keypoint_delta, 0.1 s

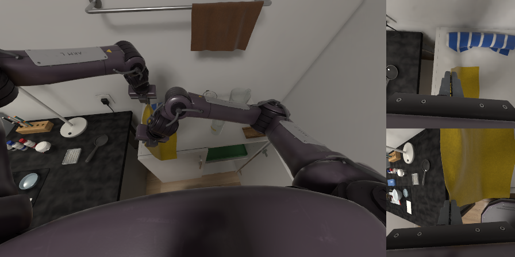R -199 484 249, -56 82 14, 83 54 16, 2. L -234 482 471, -15 94 30, 98 12 13, 2. Base. Camera 1040, 0 84 54, 100 0 0

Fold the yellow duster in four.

R484514497505504503498499501 L486516500493500494502500496 B500500500
